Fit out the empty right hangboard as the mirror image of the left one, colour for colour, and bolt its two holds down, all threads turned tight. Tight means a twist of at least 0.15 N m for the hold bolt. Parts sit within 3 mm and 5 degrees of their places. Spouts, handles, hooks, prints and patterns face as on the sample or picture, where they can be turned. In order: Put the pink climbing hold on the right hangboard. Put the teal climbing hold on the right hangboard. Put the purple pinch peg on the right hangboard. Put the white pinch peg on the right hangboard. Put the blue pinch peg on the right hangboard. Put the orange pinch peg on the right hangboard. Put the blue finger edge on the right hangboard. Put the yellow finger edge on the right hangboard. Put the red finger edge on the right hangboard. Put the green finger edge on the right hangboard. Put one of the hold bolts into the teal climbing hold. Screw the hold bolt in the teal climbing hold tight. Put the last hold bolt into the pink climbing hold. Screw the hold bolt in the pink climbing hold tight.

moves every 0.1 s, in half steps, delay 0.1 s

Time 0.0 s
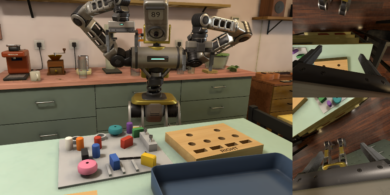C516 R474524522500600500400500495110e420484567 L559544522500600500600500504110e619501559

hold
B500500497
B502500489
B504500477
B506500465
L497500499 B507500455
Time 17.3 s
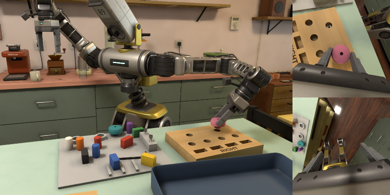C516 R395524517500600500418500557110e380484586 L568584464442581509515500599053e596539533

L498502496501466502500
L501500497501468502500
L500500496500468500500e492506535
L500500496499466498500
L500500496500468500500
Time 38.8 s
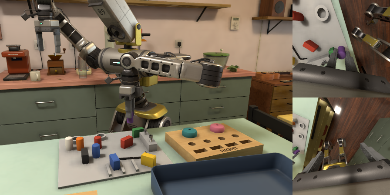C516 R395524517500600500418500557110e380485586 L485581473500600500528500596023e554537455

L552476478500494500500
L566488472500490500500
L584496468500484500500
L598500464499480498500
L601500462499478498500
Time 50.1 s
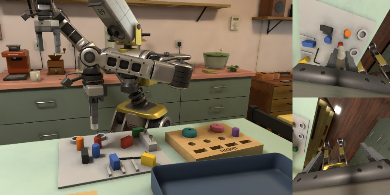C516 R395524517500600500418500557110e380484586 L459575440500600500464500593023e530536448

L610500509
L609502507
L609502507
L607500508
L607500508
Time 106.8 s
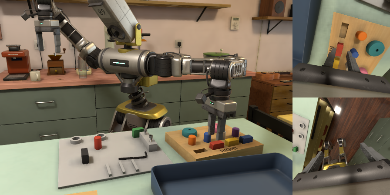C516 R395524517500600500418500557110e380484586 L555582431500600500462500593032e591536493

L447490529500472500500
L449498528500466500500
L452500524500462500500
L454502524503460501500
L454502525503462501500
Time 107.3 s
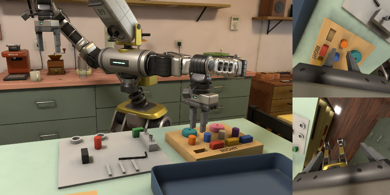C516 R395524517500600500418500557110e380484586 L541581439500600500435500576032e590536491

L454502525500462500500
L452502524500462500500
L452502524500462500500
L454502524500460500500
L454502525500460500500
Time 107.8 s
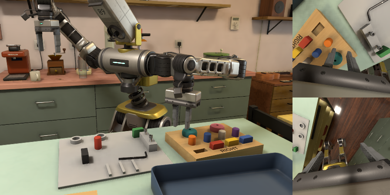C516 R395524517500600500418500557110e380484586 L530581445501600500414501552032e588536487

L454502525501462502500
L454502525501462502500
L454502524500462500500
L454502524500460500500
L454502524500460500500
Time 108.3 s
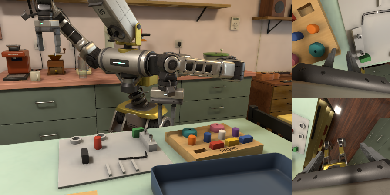C516 R395524517500600500418500557110e380484586 L517582452500600500402500518032e584537480

L454502525500462500500
L454502525500462500500
L454502525501460502500
L450502525501462502500
Re500500500 L445502530500462500500e456500457
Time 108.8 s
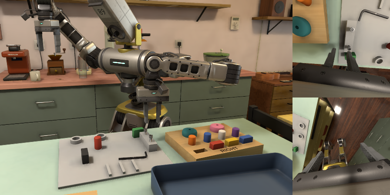C516 R395524517500600500418500557110e380484586 L505582459500600500402500481032e576538471

L447504529500470500500
L454502524500482500500
L468502517500490500500
L486500509
hold
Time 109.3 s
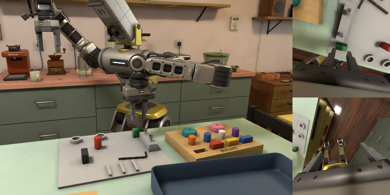C516 R395524517500600500418500557110e380484586 L493583465500600499407500462032e564539461

hold
hold
L499500498500500500526
hold
hold
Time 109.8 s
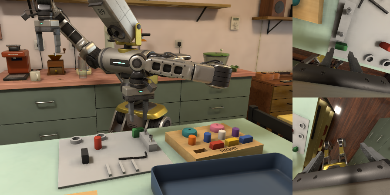C516 R395524517500600500418500557110e380484586 L493583465500600499407500462056e564539461

hold
L500504500
L500510500
L500516500
L500518500
L500526500503502501500
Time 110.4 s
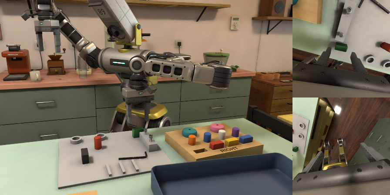C516 R395524517500600500418500557110e380484586 L493585465500600499407500462058e564540461

L500538500
L500542500500500500500
L500536500
L501524502
L500510500
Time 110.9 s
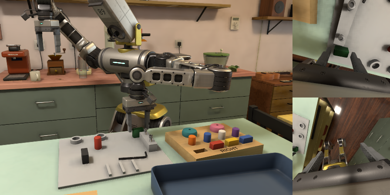C516 R395524517500600500418500557110e380484586 L493595465500600500407500463058e565542461

hold
hold
hold
L500500500500500500460
L500500500500500500460
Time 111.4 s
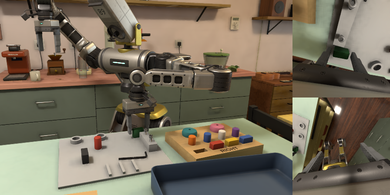C516 R395524517500600500418500557110e380484586 L493595465500600500407500463057e565542462

L500500500500500500460
L500500500500500500490
L500500500500500500490
L500500500500500500490
L500490500
L500470500
L502450499
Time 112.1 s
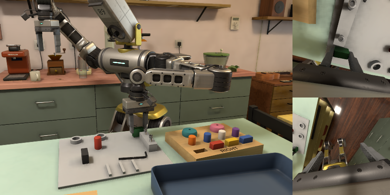C516 R395524517500600500418500557110e380484586 L493594465500600500407500463042e565542461

L502434499
L510434493
L521448484
L537466470
L551480459
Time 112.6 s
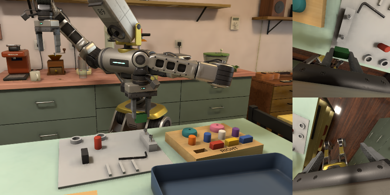C516 R395524517500600500418500557110e380484586 L496578463500600500407500463042e566538462

L566492448
L579498437
L585500430
L586500429
L587500431499502498500
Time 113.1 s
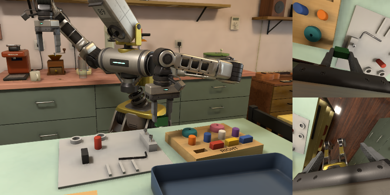C516 R395524517500600500418500557110e380484586 L516577446500600501407500463042e579537474

L587500431
L584502433
L580504435
L567512445
L548524460
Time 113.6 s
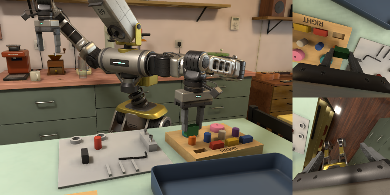C516 R395524517500600500418500557110e380484586 L540578427500600501407500464042e585536482

L528534479
L511538491498502501500e504506505
L503530497e503506503
L500514500e503502501
hold
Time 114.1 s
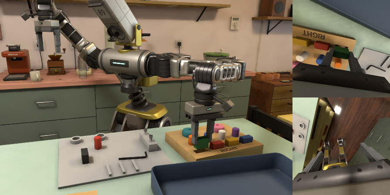C516 R395524517500600500418500557110e380485586 L544585424500600500406500465042e586537483

hold
hold
L500506500
L500512500
L500514500
L500514500
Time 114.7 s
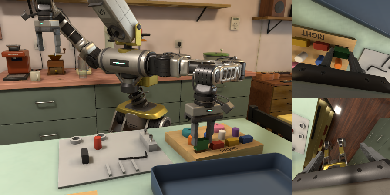C516 R395524517500600500418500557110e380485586 L544587424500600500406500465042e586537483

L500516500
L500518500
L500520500
L500524500
L500522500
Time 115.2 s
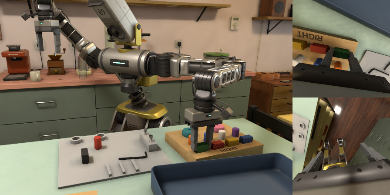C516 R395524518500600500418500557110e380485586 L544591424500600500407500465042e586537483

L500522500
L500524500500498500500
hold
L500518500
L500510500
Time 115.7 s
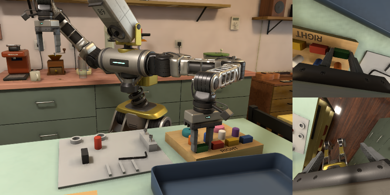C516 R395524518500600500418500557110e380485586 L544592424500600499407500464042e586537483

L500504500
L500500500
hold
hold
L500500500500500500510
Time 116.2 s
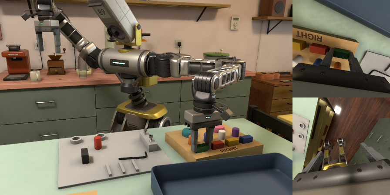C516 R395524517500600500418500557110e380485586 L544592424500600500407500464042e586537483

L500500500500500500509
hold
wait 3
L500490500
L500474500
L495462503
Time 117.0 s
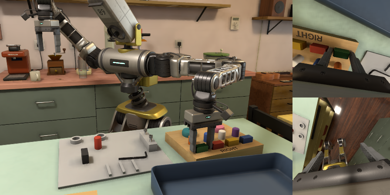C516 R395524517500600500418500557110e380485586 L544590424500600500407500464051e586537483

L490460507
L476464515500498500500
L462474527500494500500
L447486538502486499500
L433496546502476499500
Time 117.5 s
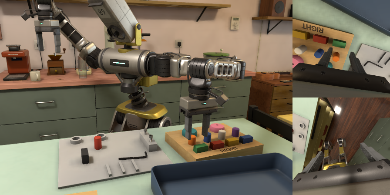C516 R395524517500600500418500557110e380485586 L539581427500600500408500462051e585537482

L423502553500470500500
L419504557501468502500
L417504558501466502500
L419506557500466500500
L422506556500468500500
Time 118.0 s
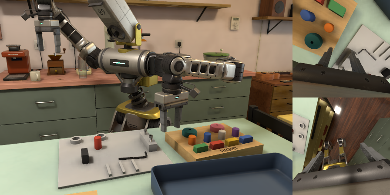C516 R395524517500600500418500557110e380485586 L519581442500600500421500439051e581538476

Re498500501 L427504551501470502500e461500458
L438504542503478501500e463498462
L454502530501488502500e470498472
L473502519
L491500509500498500500
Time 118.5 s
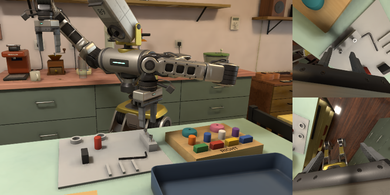C516 R395524517500600500418500557110e380484586 L501583454500600500437500423051e572538466

hold
hold
L499514498501500502475
L499528498
L502530499
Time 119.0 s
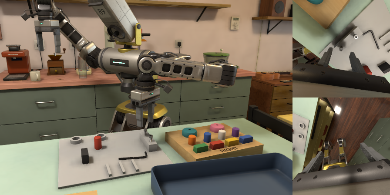C516 R395524517500600500418500557110e380484586 L500584455500600500437500422039e571539466

L500524500
L500514500
hold
hold
hold
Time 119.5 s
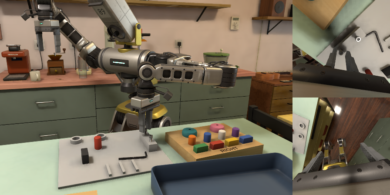C516 R395524517500600500418500557110e380484586 L500589455500600500437500422026e571540466

L500500500500500500474
hold
hold
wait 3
L500490500
L500474500
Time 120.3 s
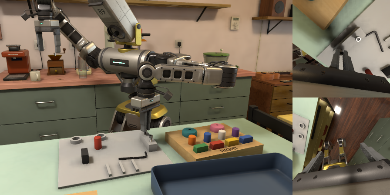C516 R395524517500600500418500557110e380484586 L500589455500600500437500422011e571540466

L500460500
L500452500
L502448499
L509446500500498500500
L524454500502492499500
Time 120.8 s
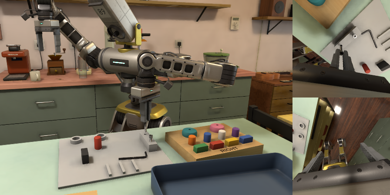C516 R395524517500600500418500557110e380484586 L500578455499600500437500422011e570538465

L546468499502482499500
L568482499500474500500
L588492499499468498500
L597498500499464498500
L600500498500462500500e560506587
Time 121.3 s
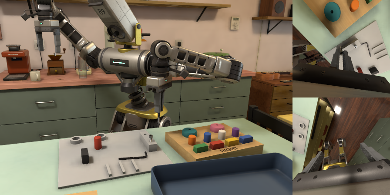C516 R395524517500600500418500557110e380484586 L514570455500600500453500412011e581536476

L596500498500464500500e547510584
L590502498500470500500
L568510499499480498500
L539518499e511490539
L515518500e507490521
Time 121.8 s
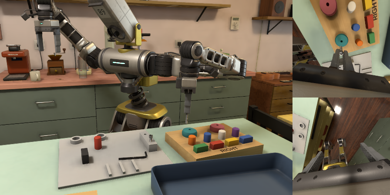C516 R395524518500600500418500557110e380485586 L539572454499600500481500402011e593537499

L504510498e501492506
L500502500500500500500e500500500
Le500500500
hold
hold
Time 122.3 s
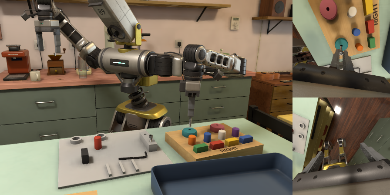C516 R395524517500600500418500557110e380484586 L541574454500600500481500402011e594536500

L499508498
L498514496
L498516496
L499516498
L500520500
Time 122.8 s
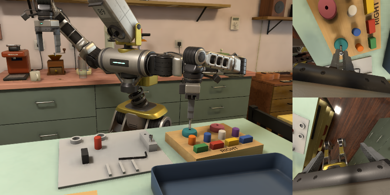C516 R395524517500600500418500557110e380484586 L540576454500600500481500402011e594536500

L501526502
L500530500
L500530500
L500524500
L500516500
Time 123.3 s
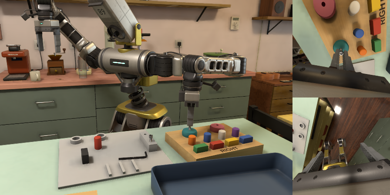C516 R395524517500600500418500557110e380484586 L540584454500600500481500402011e594535502

L500510500
L500508500
hold
hold
L500502500500544500500
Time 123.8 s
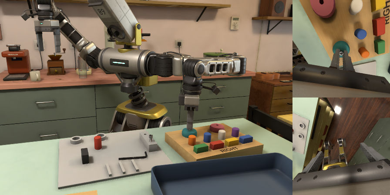C516 R395524518500600500418500557110e380484586 L540586454500600500481500402011e594535502

L500502500500588500500e498508496
L500502500500606500500
L502502499500608500500
L502502499500608500500
L501502497500608500500e498504496
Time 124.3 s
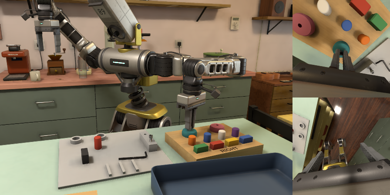C516 R395524518500600500418500557110e380484586 L540586454500600500421500438011e594536502

L499502498500608500500
L499502498498608501500
L499502498498608501500e500504500
L499502498500608500500
L499502498500608500500
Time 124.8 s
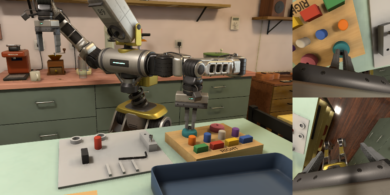C516 R395524518500600500418500557110e380485586 L540586454500600500409500542011e594536502

L499502498498608501500e500504500
L499502498498608501500
L499502498498608501500
L499502498498608501500e500504500
L499502498500608500500
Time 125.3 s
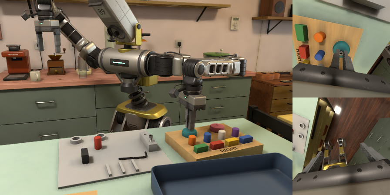C516 R395524518500600500418500557110e380484586 L540586454500600500477500597011e594536502

L497502499500608500500
L497502499499606503500e501504502
L497502499501608502500
L498502501500608500500
L498502501500608500500e503504501
